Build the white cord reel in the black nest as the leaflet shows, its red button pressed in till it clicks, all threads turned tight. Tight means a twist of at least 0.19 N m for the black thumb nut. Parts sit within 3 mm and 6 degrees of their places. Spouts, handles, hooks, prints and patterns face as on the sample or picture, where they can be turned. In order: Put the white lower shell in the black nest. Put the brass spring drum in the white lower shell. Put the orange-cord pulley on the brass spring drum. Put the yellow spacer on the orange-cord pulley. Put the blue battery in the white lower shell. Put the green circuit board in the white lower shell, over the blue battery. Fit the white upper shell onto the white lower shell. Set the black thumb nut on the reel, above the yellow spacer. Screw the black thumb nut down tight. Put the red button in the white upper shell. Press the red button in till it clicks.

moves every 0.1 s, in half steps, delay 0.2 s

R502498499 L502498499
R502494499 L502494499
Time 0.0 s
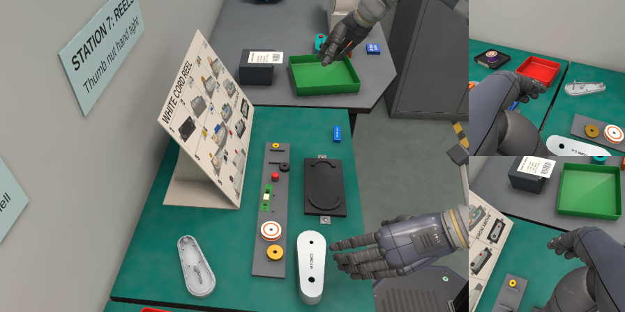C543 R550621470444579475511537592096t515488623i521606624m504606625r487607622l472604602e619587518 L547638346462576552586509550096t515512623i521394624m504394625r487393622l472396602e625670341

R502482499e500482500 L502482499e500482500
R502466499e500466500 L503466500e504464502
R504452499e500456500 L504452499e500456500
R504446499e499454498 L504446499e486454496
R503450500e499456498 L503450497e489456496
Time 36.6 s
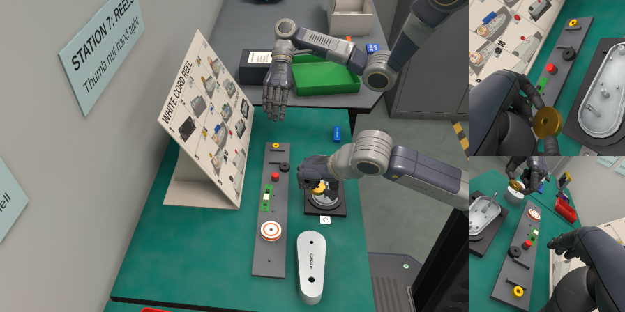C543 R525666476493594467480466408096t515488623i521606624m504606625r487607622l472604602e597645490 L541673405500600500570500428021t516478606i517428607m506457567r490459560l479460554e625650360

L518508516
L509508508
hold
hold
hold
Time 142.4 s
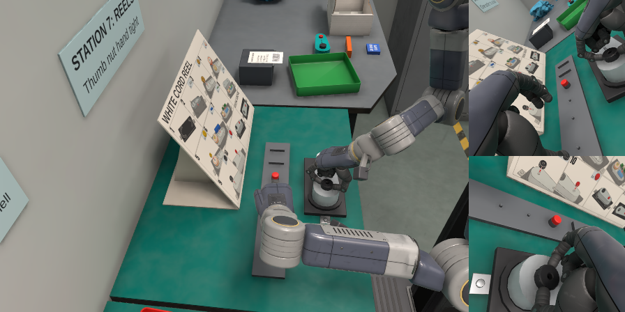C543 R549681414500600501413500549016t517526606i517568608m507545562r490542556l478542551e626651455 L515665381500594534499534406065t515493625i524413626m507414625r490460566l479461560e585641329

R500498503498394501500i500502500m500499504r500499502l500499501
R501500502499394498500m500499506r500499506l501498505e450464613
R502498499499394498500m500500506r500499505l500499504
R502498499497398500500m500500506l501498504
R500498500497402500500m500500505r500500502l500499504
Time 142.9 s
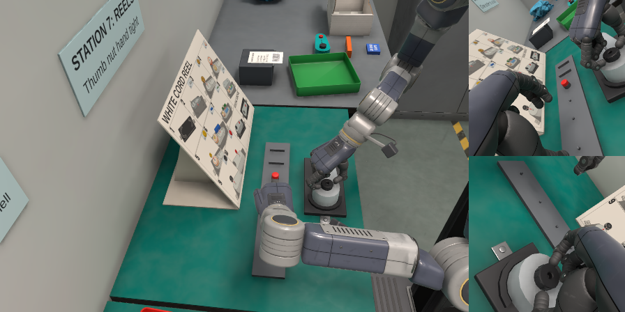C543 R548681414500600501406500466022t517521607i517572608m507544564r490541557l478541551e610647492 L515665382500594534499534406065t515493625i524413626m507414625r490460566l479461560e585641329

R500500500497404500500m500499505r500500502l501499504
R499500498497406500500r500500502l500501503e392422532
R497498500500406500500r500500502l500500501
R500498500500402500500r500500502l500500501
R503498497499398498500r500500502
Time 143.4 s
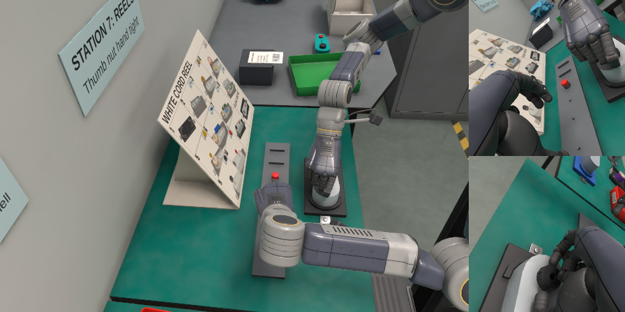C543 R548681414500600501473501404021t517521607i517572608m507544573r490541563l479539558e584628509 L515665382500594534499534406065t515493625i524413626m507414625r490460566l479461560e585641329

R505498496497396497500
R505498496497394500500
R504500499497394500500
R504500499500408500500t500505500i500495500e444468419
R504498499500432500500
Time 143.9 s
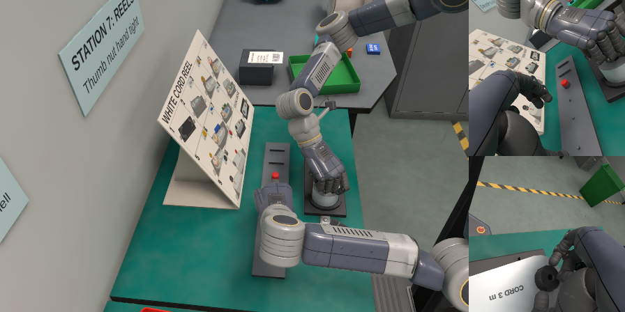C543 R548681413500600500570500428021t517521607i517572608m507543574r490541566l478539560e562618496 L515665382500594534499534406065t515493625i524413626m507414625r490460566l479461560e585641329

R504498502500458500500i501495500
R503500503500482500500t500498500i501495500
R503500503500506500500i500497500
R503500503500530500500t499501499i500498499
R503502503500558500500t499505498i500497498m500500497r500500498l501501498e526516551
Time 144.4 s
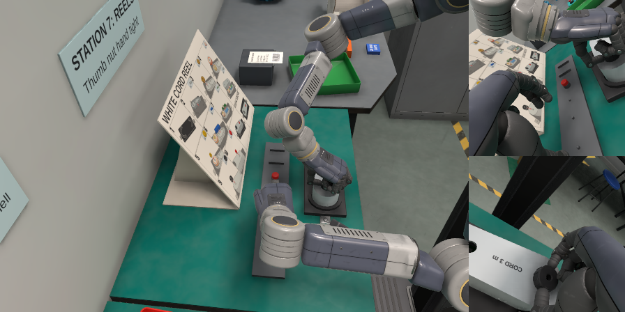C543 R548681413500600500597500476016t518524607i517567608m507543574r490541566l478539560e554613482 L515665381500594534499534406065t515493625i524413626m507414625r490460566l479461560e585641329

R500502503501584502500t500506498i501495497r500500497
R500500503500600500500m500500497l501500497
R501500504498606501500t501505499i501493498m500500497r500500497l501500497e571530581
R501500504500604500500m500500497r500500497
R503500503500600500500m500500497l500500498
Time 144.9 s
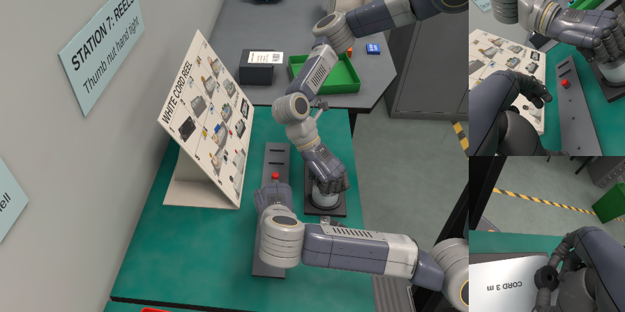C543 R548681413500600501573500432014t516525606i517565607m507543572r490541564l479540558e563618497 L515665381500594534499534406065t515493625i524413626m507414625r490460566l479461560e585641329

R503502503500596500500m500500497r500500497l500500498
R504502502500596500500
R505502503500596500500m500500497r500501497l500501498
R505502503500596500500
R504502502503596500500
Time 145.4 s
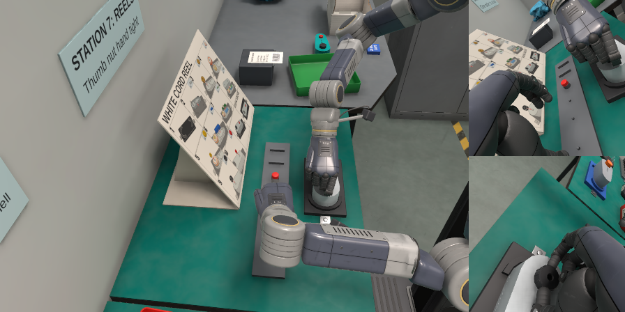C543 R548681414500600500478500402013t517526607i517566608m507544567r491540559l479540554e584627510 L515665382500594534499534406065t515493625i524413626m507414625r490460566l479461560e585641329

R504502502503600500500t501504498m500501498r499501499l500501498
R504502502502604499500
R504502502502606499500
R504502502503608500500m500501499r500501499
R507502502503608500500
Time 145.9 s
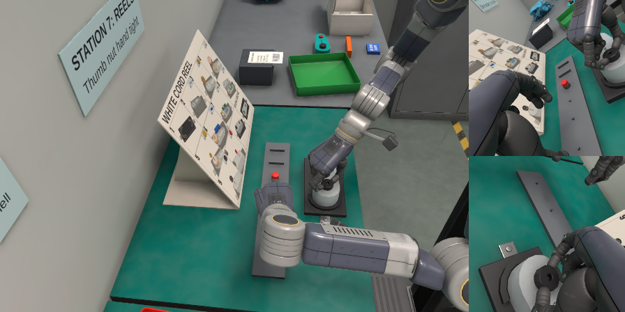C543 R548681414500600499409500459014t517526607i517566608m507544563r490542557l478541551e610646492 L515665382500594534499534406065t515493625i524413626m507414625r490460566l479461560e585641329

R508502501503604497500e571504334
R508502501503584497500
R506500501504560499500
R507502502502532499500
R507502502502510499500
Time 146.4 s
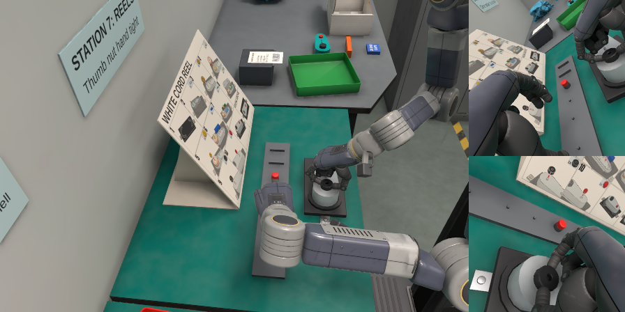C543 R548681414500600499413500550014t517526607i517566608m507545562r490543556l478541551e626651455 L515665381500594534499534406065t515493625i524413626m507414625r490460566l479461560e585641329

hold
hold
Rt501504498i501494497
R504500502500496500500t500501499i500498499
R504500502500480500500t500499500i500501500
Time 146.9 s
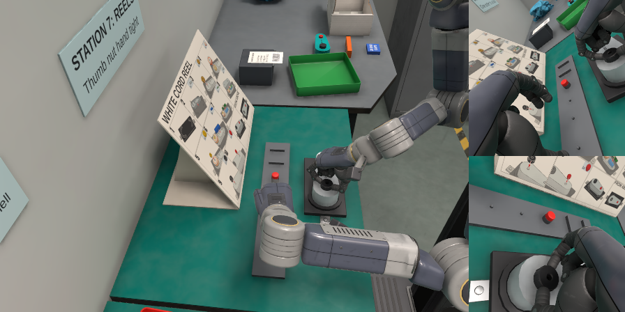C543 R548681414500600500421500562014t517526607i517566608m507545562r490543556l478541551e628649448 L515665382500594534499534406065t515493625i524413626m507414625r490460566l479461560e585641329

R503500503500458500500t500498500i500502500
R501500502500430500500t499496501i500503500
R500500503500406500500t499495501i500503500
R498498501499396498500t499497500i499505500m500499505r500498503l501498502e428488655
R500498500499394498500i500503499m500499506r500498506l500498505
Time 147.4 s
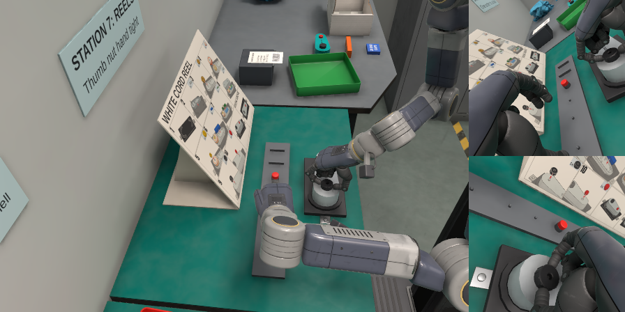C543 R548681414500600500406499535018t517524607i517569608m507545562r490543556l478541551e624651462 L515665381500594534499534406065t515493625i524413626m507414625r490460566l479461560e585641329

R503500500499394498500t500501499i500501499m500500506r500498506l500499504e443460616
R503500500499394498500m500500506r500500503l500500503
R502500499497398500500m500499505r500500502
R500498500497402500500m500499504r500500502l500500502
R500498500497406500500r500500502
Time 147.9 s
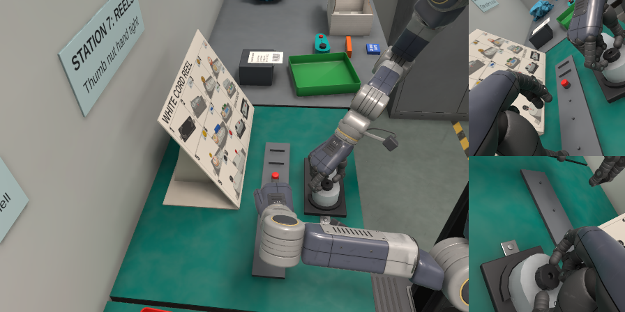C543 R548681414501600501420501440022t517522607i517572607m507545570r490540562l478540555e605643498 L515665382500594534499534406065t515493625i524413626m507414625r490460566l479461560e585641329

R497498500497408500500r500500502l500500502e393416528
R497498500500410500500r500500502
R500498497500408500500l501500502
R503500497499404498500
R503498497497398497500
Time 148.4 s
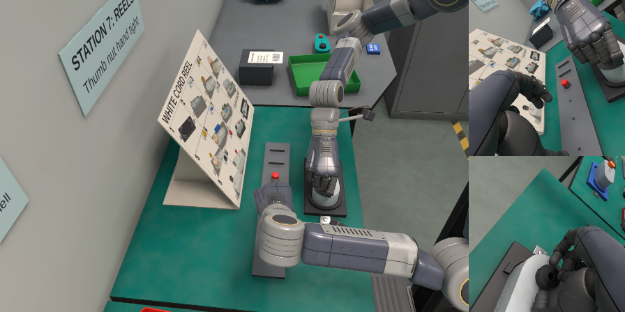C543 R548681414500600501489501401021t517522607i517572607m507544574r490540565l478539558e577622510 L515665382500594534499534406065t515493625i524413626m507414625r490460566l479461560e585641329

R504498499497394500500
R506498498497394500500e435472414
R506500498500404500500t500505500i500495500
R504498499500426500500
R504500502500452500500i500495500
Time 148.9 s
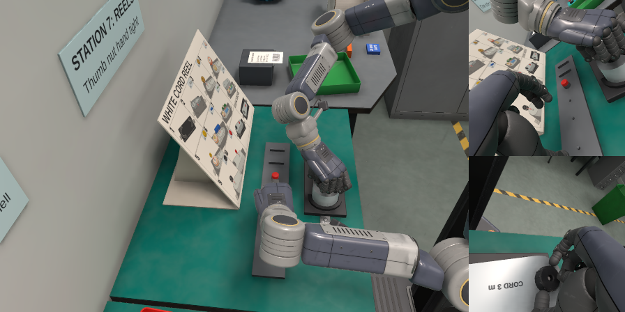C543 R548681413500600500580500440021t517522606i517572607m507544574r490540566l479539559e558614492 L515665382500594534499534406065t515493625i524413626m507414625r490460566l479461560e585641329

R504500502500478500500t500498499i501495500
R504500502500502500500
R501500502500526500500t499501499i500499499e508504522
R500500503500550503500t500505499i500499499m500500498r500500498l500500498
R500502503501578502500t500504499m500500497r500500497e538520572
